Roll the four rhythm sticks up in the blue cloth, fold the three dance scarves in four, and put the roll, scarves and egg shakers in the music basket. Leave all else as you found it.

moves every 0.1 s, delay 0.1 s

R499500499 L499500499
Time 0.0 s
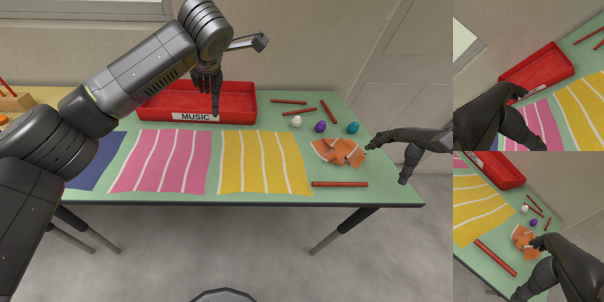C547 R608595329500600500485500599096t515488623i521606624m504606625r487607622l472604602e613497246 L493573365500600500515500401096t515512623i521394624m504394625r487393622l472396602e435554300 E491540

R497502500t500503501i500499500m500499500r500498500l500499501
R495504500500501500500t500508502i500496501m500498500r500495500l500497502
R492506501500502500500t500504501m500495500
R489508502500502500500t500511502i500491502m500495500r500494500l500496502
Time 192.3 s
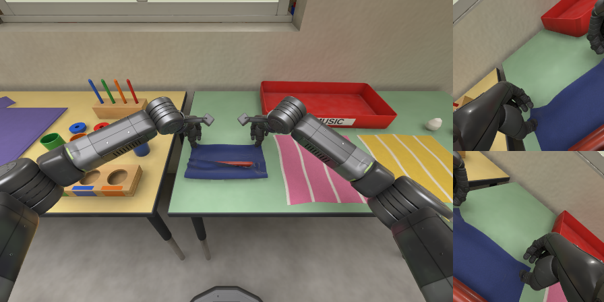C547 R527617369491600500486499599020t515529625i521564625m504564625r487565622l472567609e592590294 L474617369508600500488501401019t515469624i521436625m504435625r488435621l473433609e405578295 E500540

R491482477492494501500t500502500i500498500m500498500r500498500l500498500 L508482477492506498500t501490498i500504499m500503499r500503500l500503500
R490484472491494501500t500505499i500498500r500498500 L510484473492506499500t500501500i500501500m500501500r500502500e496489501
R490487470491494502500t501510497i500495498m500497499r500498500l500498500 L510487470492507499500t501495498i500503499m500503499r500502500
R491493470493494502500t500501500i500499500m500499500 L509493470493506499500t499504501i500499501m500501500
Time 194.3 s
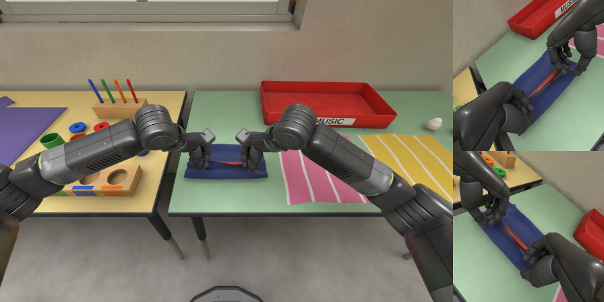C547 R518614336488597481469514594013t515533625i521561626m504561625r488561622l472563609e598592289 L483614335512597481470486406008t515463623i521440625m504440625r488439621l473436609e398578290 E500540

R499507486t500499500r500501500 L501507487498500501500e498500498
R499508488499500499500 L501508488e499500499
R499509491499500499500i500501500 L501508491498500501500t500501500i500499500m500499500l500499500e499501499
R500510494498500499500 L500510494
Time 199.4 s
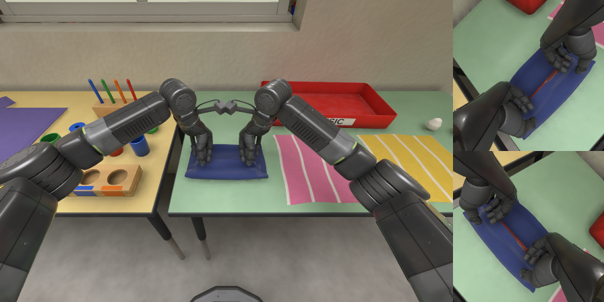C547 R517616346498585448473550582014t515532625i521562626m504561625r488562621l472564609e581585300 L484616346502585448474450417014t515468624i521438625m504438625r488438621l473436609e416574301 E500540

R500502504496500498500 L500502505496500501500
R500503504495500499500 L500503505496500501500
R500503505496500499500 L500503505496500501500
R500503505496500499500 L500503505496500502500
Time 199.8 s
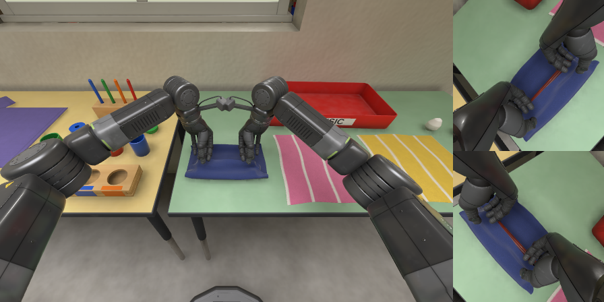C547 R517617348500582443473555579014t515532625i521562626m504561625r488562621l472564609e578584302 L484617348501582443475445420014t515468624i521438625m504438625r488438621l473436609e419574303 E500540

R500503505497500498500 L501503504496500502500
R500503504497500498500 L501503504497500501500
R500504504497500499500 L500504504497500501500
R500504504497500499500 L500504504497500501500
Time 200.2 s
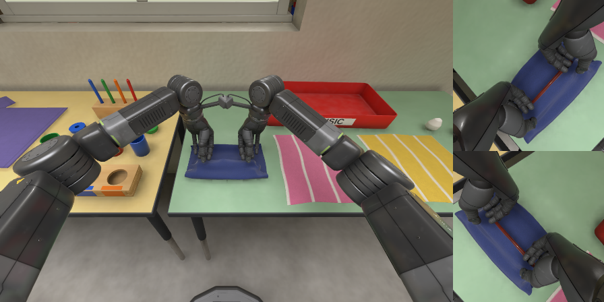C547 R517618350502579439475559577014t515532625i521562626m504561625r488562621l472564609e575582303 L484618350499579439476441423014t515468624i521438625m504438625r488438621l473436609e423573304 E500540

R500503504498500499500 L500503503498500501500
hold
hold
hold
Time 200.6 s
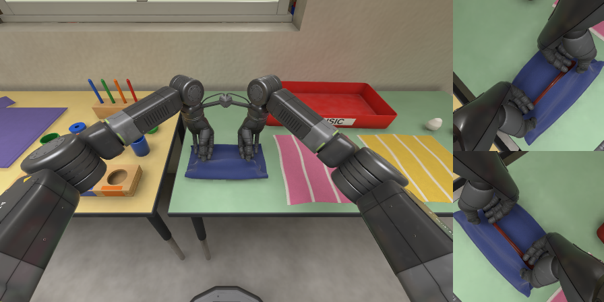C547 R517619351503578437475561575014t515532625i521562626m504561625r488562621l472564609e572581304 L484619351499577437476438425014t515468624i521438625m504438625r488438621l473436609e426573305 E500540

R500498499502500501500t500499500m500501501r500501500l500501500 L500498500502500500500t500501500i500499500m500499500r500499500
R501495500503500501500t500498500i500502500m500502501r500502500l500502500 L499495501504499499500t500503500i500498500m500498500r500497500l500498500
R502492502505501501500t500497500m500503500r500502500l500503500e509496499 L499492502506499499500m500498500
R501490503507501501500t500499500m500502500l500501500 L498490503507499499500t500503500i500497500m500497500r500497500l500497500
